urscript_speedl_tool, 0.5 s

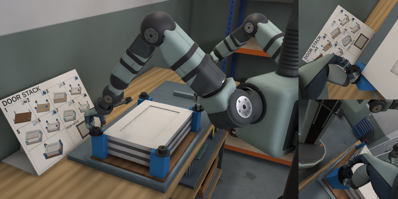R 244 566 1214, -1 100 1, -34 1 -94, 21, tips -1 21 102, 20 50 103, 8 59 103, -8 36 47. L -179 565 986, -1 100 1, 82 1 -58, 20, tips 23 -25 103, 19 -58 105, 4 -58 104, -8 -36 47. Base. Camera 716, 1 41 91, 100 -3 0

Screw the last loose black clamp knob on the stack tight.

speedl(in_tool([-0.003, -0.001, 0.001, 0.00, 0.01, 0.00]), a=5) # right
rq_move(238) # right
set_thumb([0.000, 0.000, 0.000]) # right
set_index([0.000, 0.000, 0.000]) # right
set_middle([0.000, 0.000, 0.000]) # right
set_ring([0.000, 0.000, 0.000]) # right
speedl(in_tool([0.000, -0.004, -0.027, 0.00, 0.00, -0.08]), a=5) # left
rq_move(232) # left
set_thumb([0.016, 0.029, 0.009]) # left
set_index([0.000, -0.016, 0.004]) # left
set_middle([-0.002, -0.013, 0.004]) # left
set_ring([0.000, 0.000, 0.000]) # left
set_base([0.000, 0.000, 0.000])
